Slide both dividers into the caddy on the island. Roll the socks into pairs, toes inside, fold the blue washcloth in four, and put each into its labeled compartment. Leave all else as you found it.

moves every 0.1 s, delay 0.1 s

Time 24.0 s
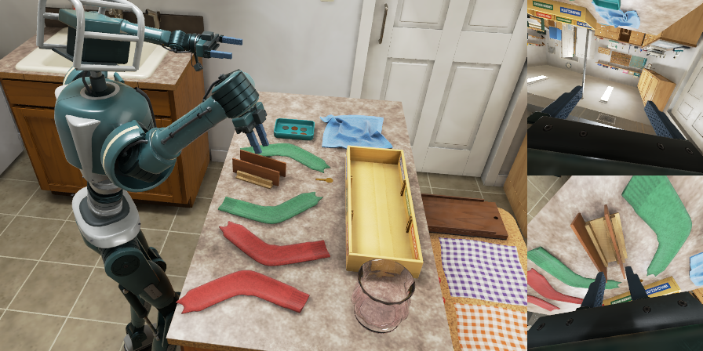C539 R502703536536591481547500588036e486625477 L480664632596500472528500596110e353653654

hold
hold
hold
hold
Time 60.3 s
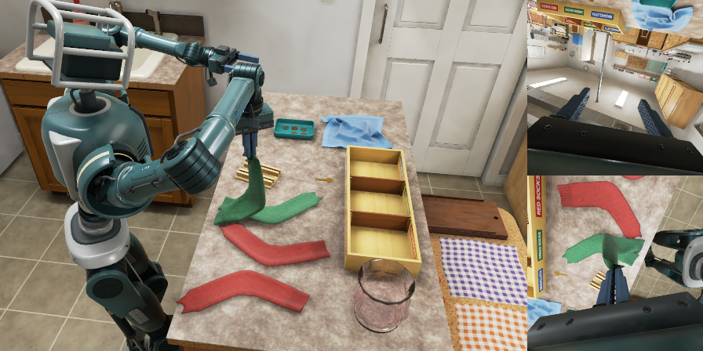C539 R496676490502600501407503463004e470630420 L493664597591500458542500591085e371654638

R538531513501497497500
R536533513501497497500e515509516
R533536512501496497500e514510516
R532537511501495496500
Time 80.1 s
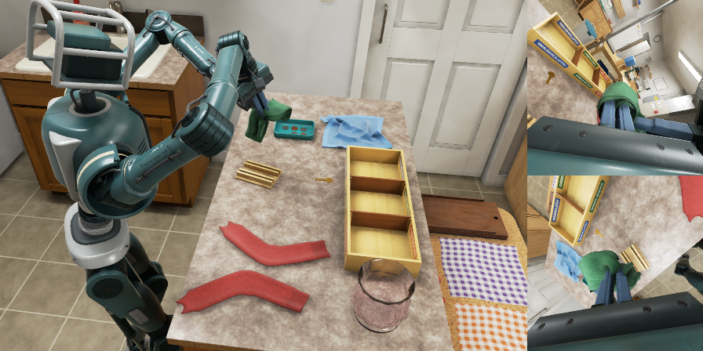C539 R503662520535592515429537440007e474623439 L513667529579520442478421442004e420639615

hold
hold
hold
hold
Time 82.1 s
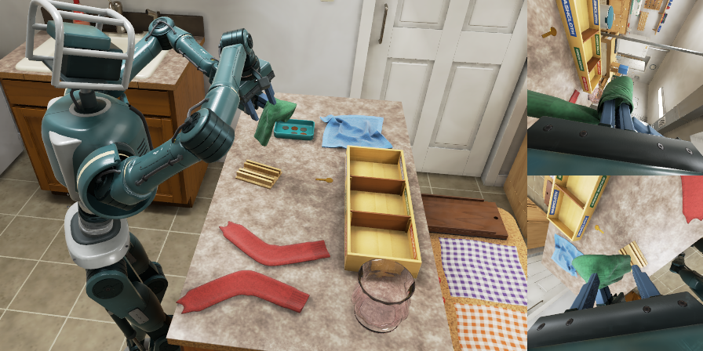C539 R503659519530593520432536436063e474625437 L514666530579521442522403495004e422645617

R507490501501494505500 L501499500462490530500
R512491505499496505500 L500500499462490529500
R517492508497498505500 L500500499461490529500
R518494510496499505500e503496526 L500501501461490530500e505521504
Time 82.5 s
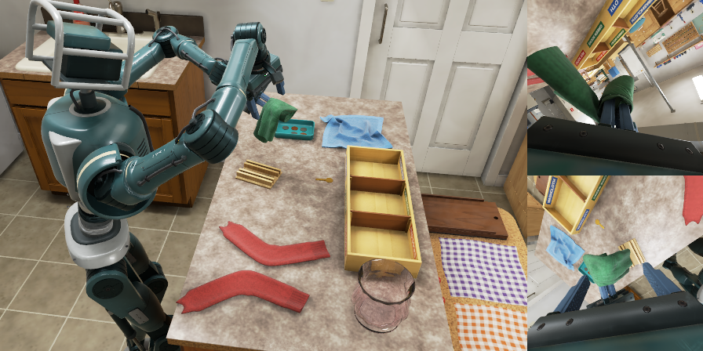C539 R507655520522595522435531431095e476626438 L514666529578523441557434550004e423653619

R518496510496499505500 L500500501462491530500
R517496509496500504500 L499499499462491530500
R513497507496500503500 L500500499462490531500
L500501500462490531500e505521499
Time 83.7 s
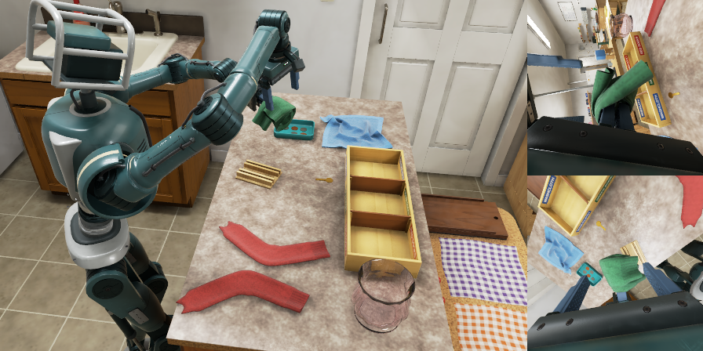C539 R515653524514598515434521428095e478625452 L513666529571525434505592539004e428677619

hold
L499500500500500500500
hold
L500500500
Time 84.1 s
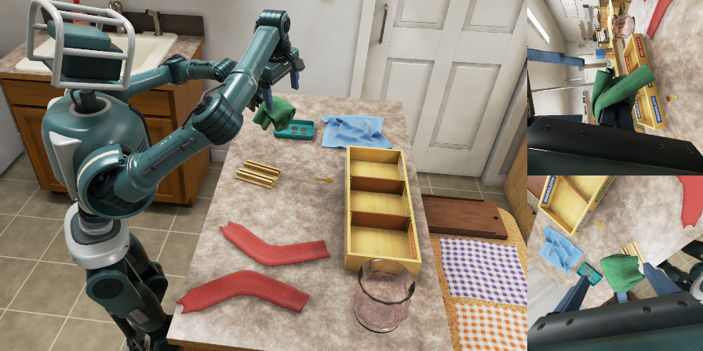C539 R515653524514598515434521428095e478625452 L513666529571525434500594535004e429678619

hold
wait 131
R500505500 L500500500495499504500e499499501
R499511501 L500500500489497509500
R499514501 L500500500482494517500
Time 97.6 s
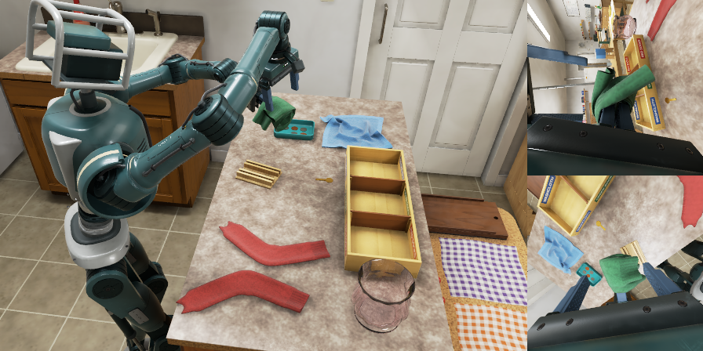C539 R515654524514598515434521428095e478625452 L513666529571524434496595531004e429678619

R500514501 L500500500477492522500
R500514501 L500500500479493519500
R500516502 L500500500485495513500
R501521502
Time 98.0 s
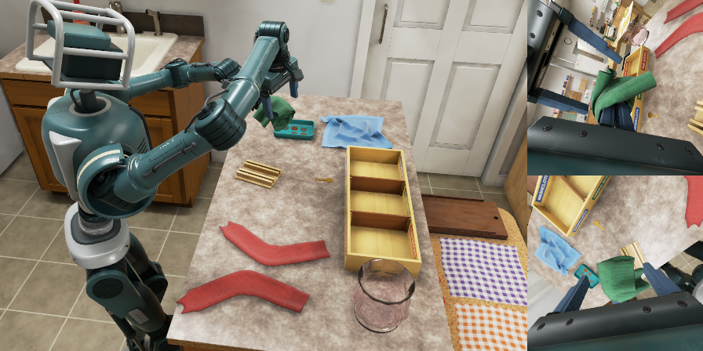C539 R515660525514598515434521428095e480627450 L513666529571525434468595501004e429681618

R503525503 L500500500498499502500
R503524503
R502520503
R501511501
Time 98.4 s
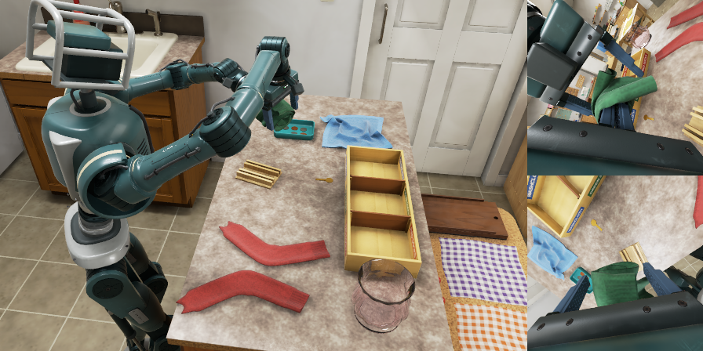C539 R516670526514598515434520428095e482631449 L513666529571525434465594497004e430682617

R500504500
hold
R500500500500500500460
R500500500500500500460
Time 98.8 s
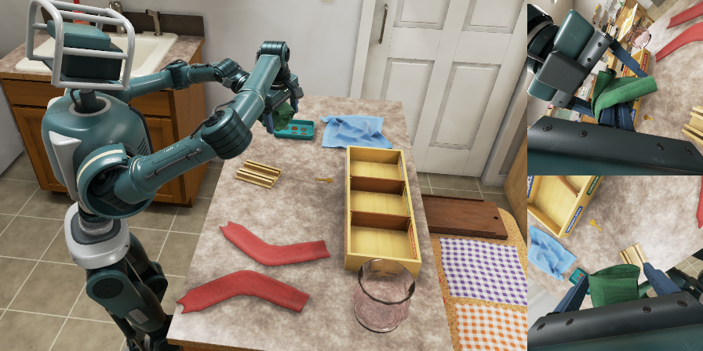C539 R516672526514598515434521428095e483632449 L513666529571525434465594497004e430682617

R500500500500500500460
R500500500500500500460
R500500500500500500490
R500500500500500500490
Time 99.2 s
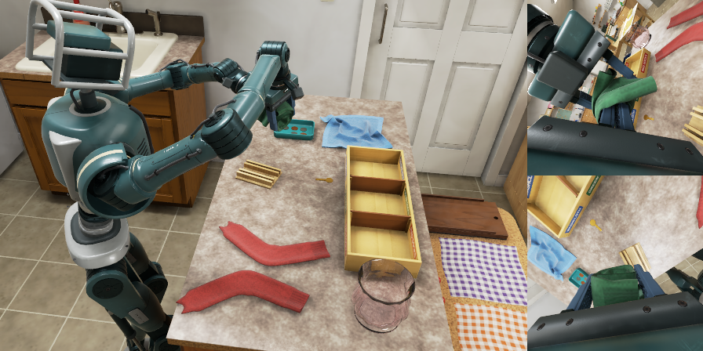C539 R516672526514598515434521428062e483632449 L513666529571525434465594497004e430682617

R500500500500500500490
R500500500500500500490
R500500500500500500490
R500500500500500500490 L501500501
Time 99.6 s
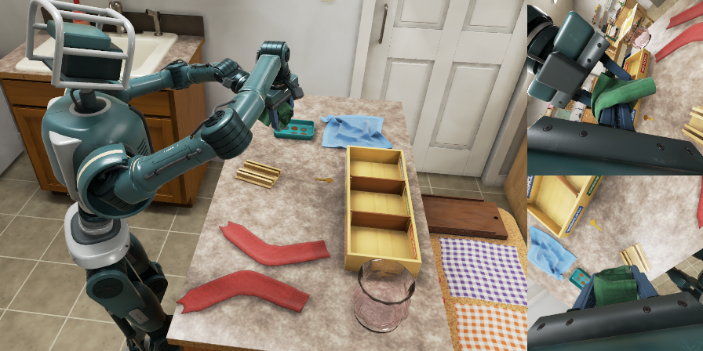C539 R516672526514598515434521428054e483632449 L513666529571525434465594497004e430682617

R499500499500500500490
R499500499500500500490
R499500499500500500490
R498500499499500500490
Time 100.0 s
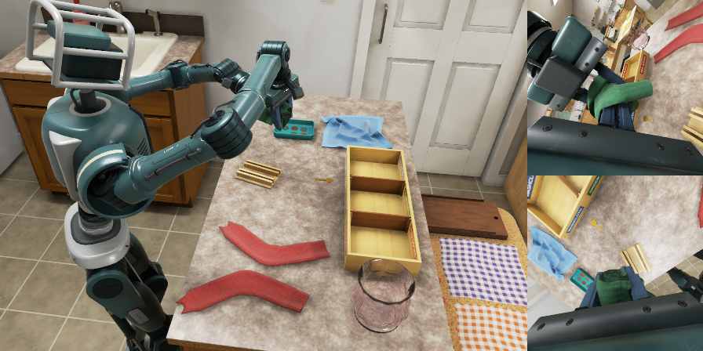C539 R516672527514598516433521429037e483632449 L512666528570525433465594498004e430682617

R498500499499500500490
R498500499500499500490
R498500499500499500490
hold
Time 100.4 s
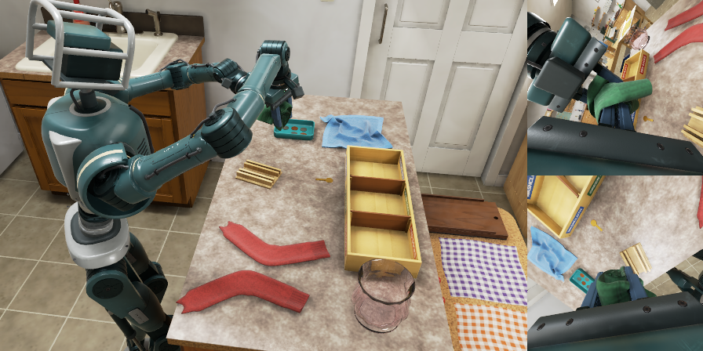C539 R516672527514598515434521428035e483632450 L512666528570525433465594498004e430682617

hold
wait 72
R498501499501500500513
hold
R499500499
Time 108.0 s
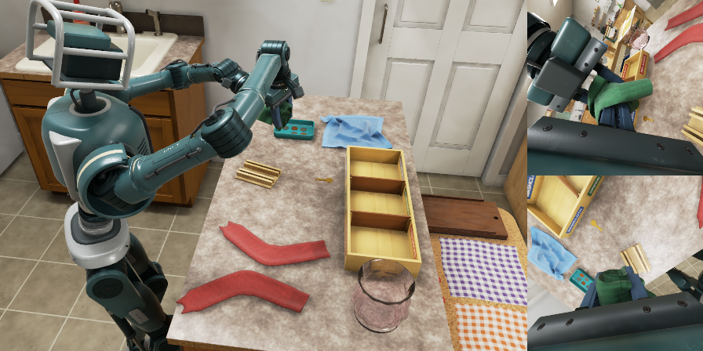C539 R516672527514598515434521428045e483632449 L513666528570525433465594498004e430682617

hold
R500500499
R504501498
R507502497500500500490
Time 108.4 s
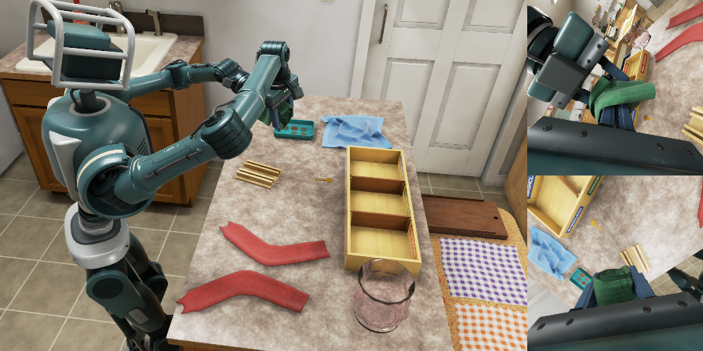C539 R516672526514598516433521428049e483632449 L513666529571525434465594498004e430682617

R505501498500500500490
R502500499500500500490
R500500500500500500490
R499500500499500500490
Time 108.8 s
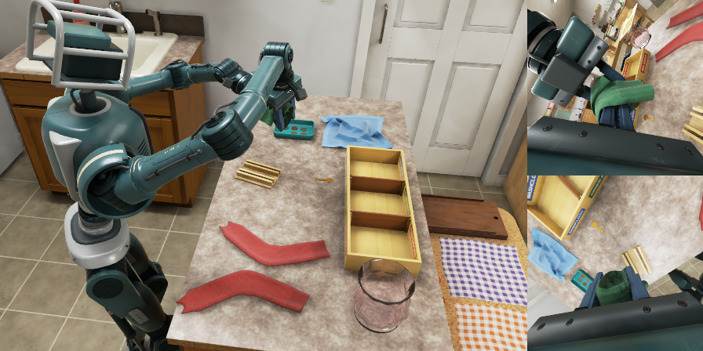C539 R518672526514598516433521428039e483632449 L513666529571525434465594498004e430682617

R499501500499500500490
R499501500500500500490
R498500500500499500490
R498500500500499500490
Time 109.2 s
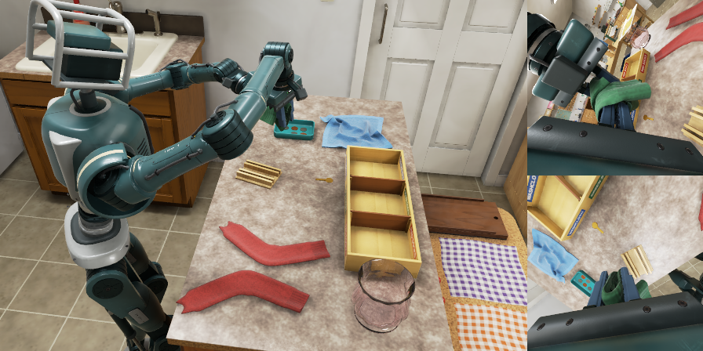C539 R519672526515598515433521429022e483632449 L513667529571525434465594498004e430682617

R498500500500500500491
R498500501500500501491
R498500501500499501492
R498501501500499500492
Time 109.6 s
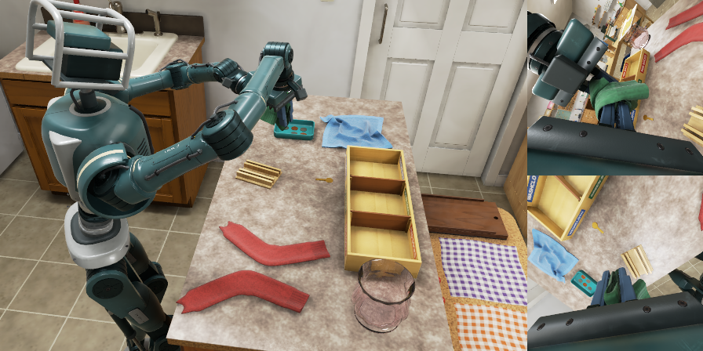C539 R519672526515598515433521429015e483633449 L513667529571525434465594498004e429682617

R498501500500500500493
R498500500
hold
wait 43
L502499501500499500510
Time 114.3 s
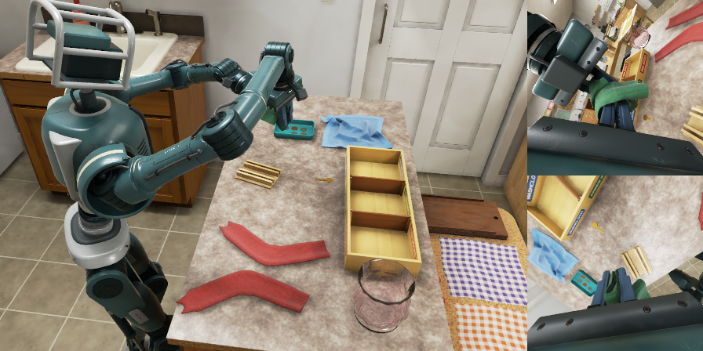C539 R519672526514598515433521429014e483633449 L513667529571525434465594498004e429682617

L502499501500499500509
R498500500500499500494
R498501500499499500494 L502498501
R498501500499499500494 L501498502
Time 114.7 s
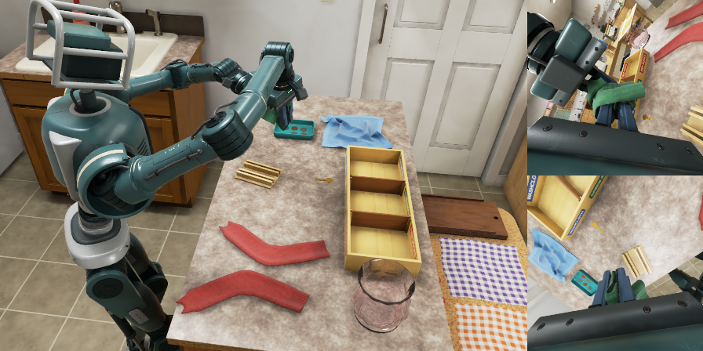C539 R519672526514598516433521429012e483633449 L513667529571525434464593498011e430682617

L496496507
L491494512e489497511
R498502500500500500500 L487493516499499499500e485496514
L484493516
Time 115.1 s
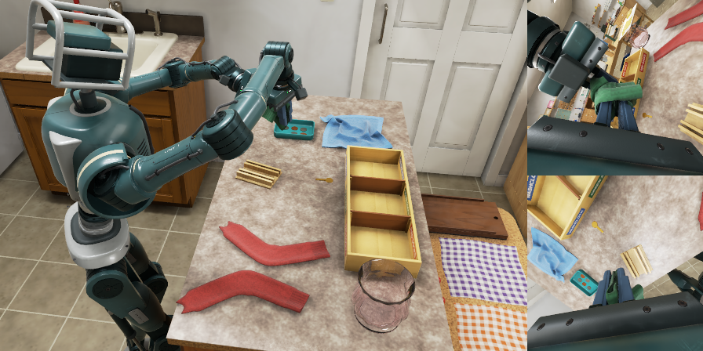C539 R518672526514598515434521428011e483632449 L510666532571525434465594498012e428682619

L482493516
R502500499500501500500 L481494517
R511503494501504498500 L476492522
R523508489501509496500 L471490527
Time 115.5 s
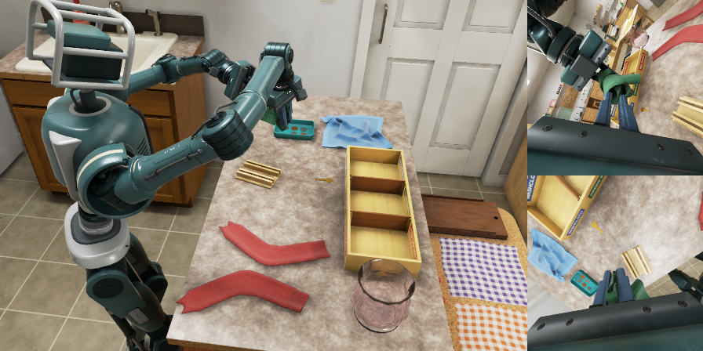C539 R519673525514598515433521429011e483633449 L502663539571524434465594497013e420681626

R535513482502513494500 L467488530
R543515478503516492500 L467489530
R547517475503518491500 L473491524
R548517475503518491500e502507492 L481493517
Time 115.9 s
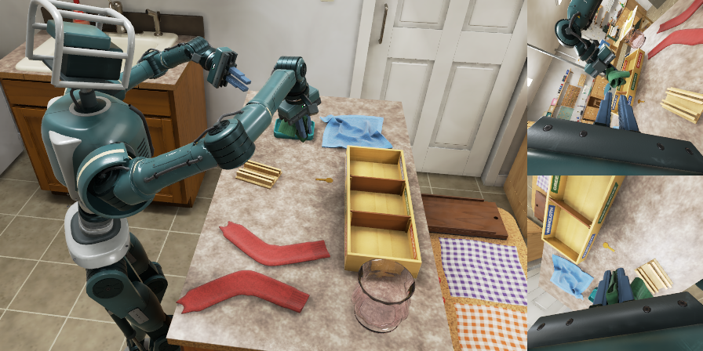C539 R534678517527595514422530445011e484635445 L488658552572524435465594497013e405680634

R548517475503518491500 L491496509
R547516476503518491500 L497499503
R547516475504518491500
R547516475504518491500
